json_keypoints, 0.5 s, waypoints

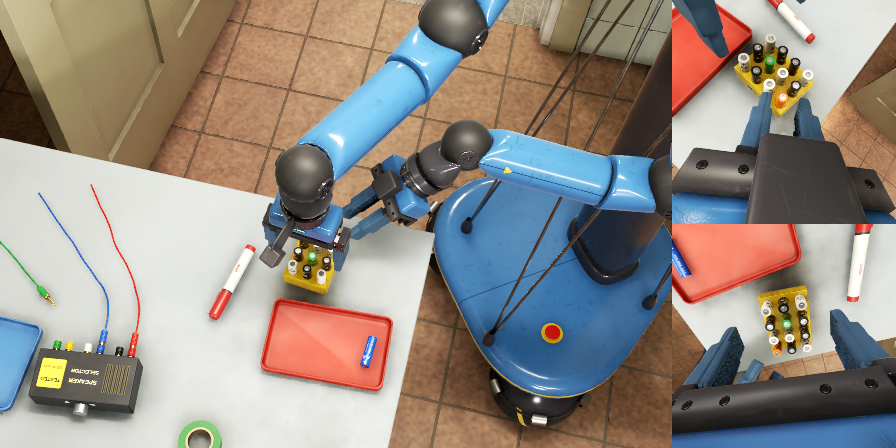R 626 77 963, 0 0 -100, 75 -66 0, 94. L 537 43 929, 77 -5 -64, -6 -100 1, 28. Camera 826 676 2246, -18 -43 -89, -93 36 1
{"right": {"points": [625.9, 77.4, 1082.8, 582.9, 114.8, 962.8, 668.7, 39.7, 962.8]}, "left": {"points": [444.7, 48.9, 1005.8, 535.3, 19.1, 929.0, 538.1, 67.1, 928.8]}}

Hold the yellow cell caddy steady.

{"right": {"points": [625.4, 77.5, 1040.2, 582.5, 115.0, 920.2, 668.3, 40.0, 920.2]}, "left": {"points": [444.2, 48.7, 1004.5, 534.8, 19.0, 927.8, 537.6, 67.0, 927.5]}}
